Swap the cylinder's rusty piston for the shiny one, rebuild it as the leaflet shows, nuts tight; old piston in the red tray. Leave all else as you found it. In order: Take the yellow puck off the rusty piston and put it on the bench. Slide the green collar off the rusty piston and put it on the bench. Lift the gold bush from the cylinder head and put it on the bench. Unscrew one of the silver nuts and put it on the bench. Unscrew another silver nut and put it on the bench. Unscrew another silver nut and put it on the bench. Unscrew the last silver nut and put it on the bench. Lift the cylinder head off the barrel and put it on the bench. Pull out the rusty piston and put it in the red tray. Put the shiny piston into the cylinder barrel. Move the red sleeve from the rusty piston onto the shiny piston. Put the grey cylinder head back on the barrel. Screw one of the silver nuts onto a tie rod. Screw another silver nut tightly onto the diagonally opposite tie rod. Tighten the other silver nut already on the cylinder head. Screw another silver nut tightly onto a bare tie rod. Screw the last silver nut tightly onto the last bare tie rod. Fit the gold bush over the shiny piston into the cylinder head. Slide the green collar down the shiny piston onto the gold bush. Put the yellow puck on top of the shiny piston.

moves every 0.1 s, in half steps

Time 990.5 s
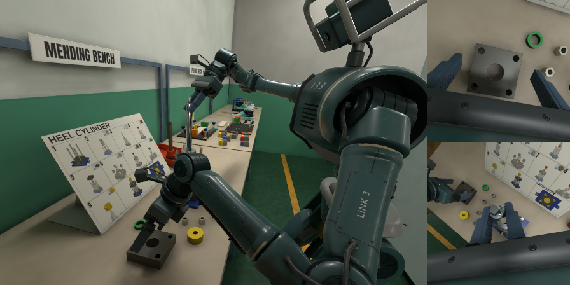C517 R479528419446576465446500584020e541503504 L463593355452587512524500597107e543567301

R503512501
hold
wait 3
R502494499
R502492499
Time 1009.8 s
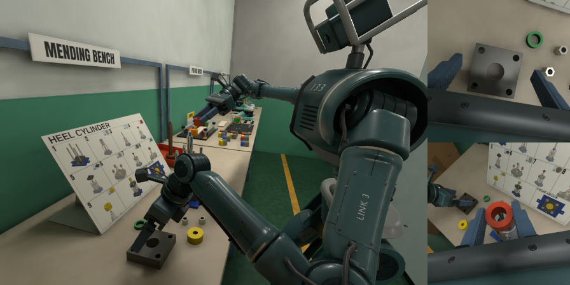C517 R486535424429556457449500586039e552512516 L463593355452587512524500597107e543568301

R458510473e467502471
R473522483e479510483
R489532494e493518494
R498538501e500522500 Le499504503
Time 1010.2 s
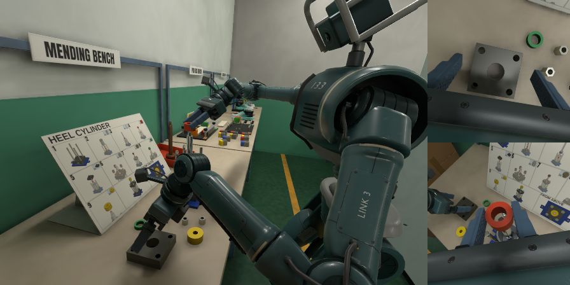C517 R478540419429556457449500586039e547514512 L463593355452587512524500597107e543568301

R500540500e503526503
R502540499e503524501 Le499498498
R502544499e503526503
R500552500e502530499
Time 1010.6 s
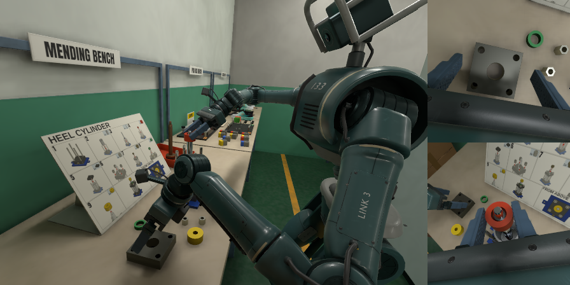C517 R479549419429556457449500586039e548520512 L463594355452587512524500597107e543568301

R500560500
R502568499
R500564500
R500552500
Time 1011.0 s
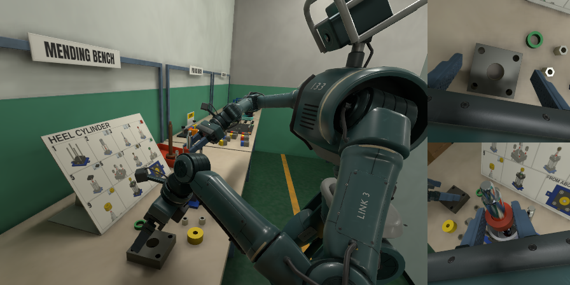C517 R478563419429556457449500586039e549528511 L463593355452587512524500597107e543568301

R501536502
R500518500
hold
hold
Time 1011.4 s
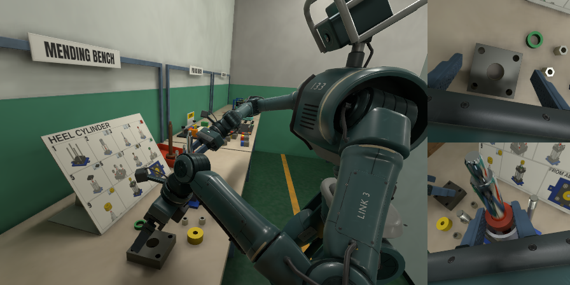C517 R478568419429556457449500586039e549532511 L463593355452587512524500597107e543568301

hold
R500498500501500502510
hold
hold
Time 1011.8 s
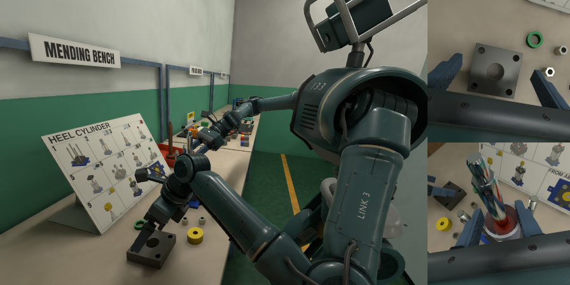C517 R478567419428555458449499586049e549532511 L463593355452587512524500597107e543568301

hold
hold
hold
hold
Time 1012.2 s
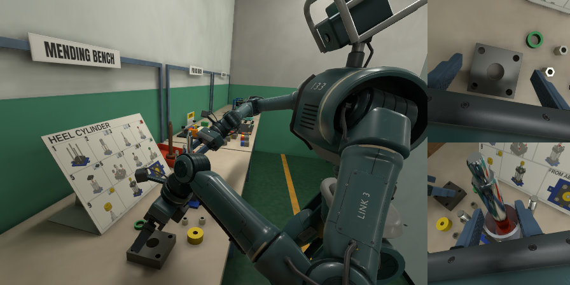C517 R478567419428555458449499586049e549532511 L463593355452587512524500597107e543568301

R511500506e507492510 L501512502
R523500514 L501526502
R544500526 L501542502
R563500538499500498500 L501550502500502500500
